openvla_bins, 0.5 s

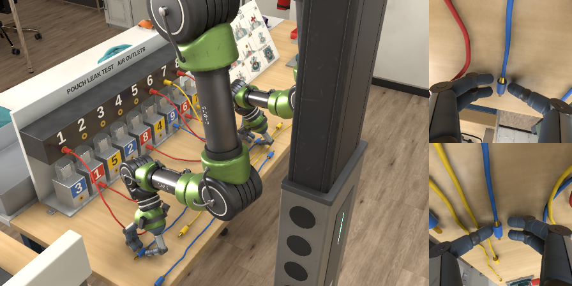R 150 -3 1658, 9 57 81, -82 -42 39, 21, tips 0 -20 129, 12 19 131, -12 19 131. L -198 299 1250, -26 88 41, 82 42 -39, 21, tips 0 19 129, 12 -19 131, -12 -19 131. Base. Camera 971, -2 -81 -58

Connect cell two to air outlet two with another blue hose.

129 129 129 128 128 128 12 128 133 128 128 121 128 128 122 128 128 129 128 128 128 128 12 128 124 128 128 134 128 128 134 128 128 128 128
